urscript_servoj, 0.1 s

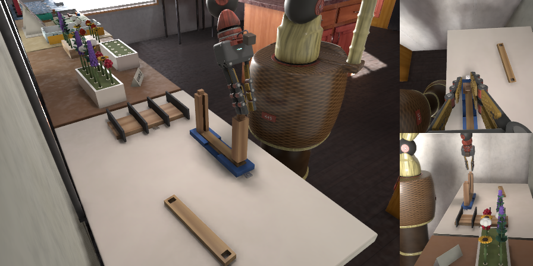R joints 6 22 -10 139 50 33 58, 475 73 233, 13 41 -90, 95 -30 0, 23. Torso joints 302. Base. Camera 1081 458 628, -60 -57 -56, -66 75 -4
servoj([0.1011, 0.3917, -0.1756, 2.4312, 0.8755, 0.5760, 1.0057])
rq_move(210)
set_torso([0.302])
set_base([0.000, 0.000, 0.0000])

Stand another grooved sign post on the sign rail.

servoj([0.1005, 0.3936, -0.1747, 2.4304, 0.8773, 0.5764, 1.0041])
rq_move(255)
set_base([0.000, 0.000, 0.0001])
